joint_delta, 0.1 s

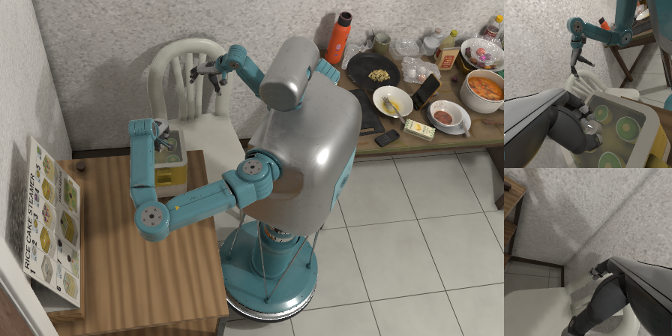R joints 29 13 -13 127 9 -108 19, 480 -201 132, 0 0 -100, 100 0 0, 96, tips 15 -12 123, 21 106 124, 4 106 125. L joints 83 59 -69 117 99 -64 -19, 437 165 207, -1 -2 -100, -29 96 -2, 24, tips 15 -25 124, 24 -63 126, 6 -63 126. Torso joints 290. Base. Camera -186 1049 1624, 18 -55 -81, -88 -46 12

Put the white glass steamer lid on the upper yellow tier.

L504499502500499497507504t500502500i500498500m500497500 B500500500
